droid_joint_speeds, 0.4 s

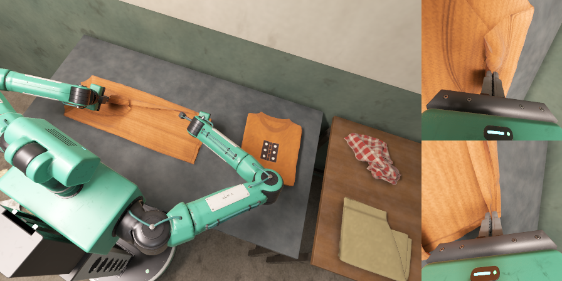R joints 82 38 -102 111 41 -63 -14, 626 -109 35, 57 12 -81, 79 18 59, 4. L joints 77 79 -99 139 -142 72 -6, 458 349 59, 52 11 -84, 83 18 54, 2. Torso joints 586. Base. Camera 52 -379 1175, 40 15 -90, 52 -85 8

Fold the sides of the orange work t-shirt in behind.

[-0.01, 0.01, 0.00, 0.01, -0.04, 0.01, 0.02, 0.99, -0.04, 0.01, -0.02, 0.01, -0.07, -0.02, 0.04, 1.00, 0.000, 0.000, 0.000, 0.000]
